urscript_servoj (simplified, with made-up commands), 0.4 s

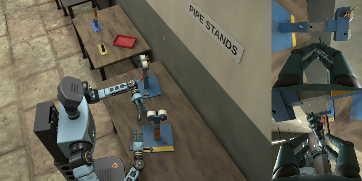R joints 23 56 -55 117 -30 32 -94, 377 -5 961, 11 99 -1, -16 1 -99, 42, tips 18 -29 131, 19 29 131, -19 29 131, -19 -29 131. L joints -1 27 6 106 -73 80 -75, 432 151 961, 18 -97 -14, -2 -14 99, 0, tips 19 8 131, 19 -5 131, -19 -11 132, -19 10 132. Torso joints 687. Base. Camera 375 -831 2375, 2 64 -77, 99 -13 -8
right: servoj([0.3983, 0.9698, -0.9676, 2.0389, -0.5200, 0.5537, -1.6424])
right: rq_move(160)
right: set_thumb([0.018, -0.029, 0.131])
right: set_index([0.019, 0.029, 0.131])
right: set_middle([-0.019, 0.029, 0.131])
right: set_ring([-0.019, -0.029, 0.131])
left: servoj([-0.0240, 0.4741, 0.1088, 1.8568, -1.2713, 1.4028, -1.3057])
left: rq_move(255)
left: set_thumb([0.019, 0.008, 0.131])
left: set_index([0.019, -0.005, 0.131])
left: set_middle([-0.019, -0.011, 0.132])
left: set_ring([-0.019, 0.010, 0.132])
set_torso([0.687])
set_base([0.000, 0.000, 0.0000])

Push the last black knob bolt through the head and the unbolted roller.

right: servoj([0.4287, 0.8653, -0.9965, 1.9969, -0.6192, 0.5218, -1.7259])
right: set_thumb([0.018, -0.028, 0.131])
right: set_middle([-0.019, 0.028, 0.131])
left: servoj([0.0194, 0.3614, 0.0171, 1.7802, -1.2573, 1.3434, -1.3461])
left: set_thumb([0.019, 0.005, 0.130])
left: set_index([0.019, -0.001, 0.129])
left: set_middle([-0.019, -0.004, 0.129])
left: set_ring([-0.019, 0.002, 0.129])
set_base([0.000, 0.000, 0.0001])
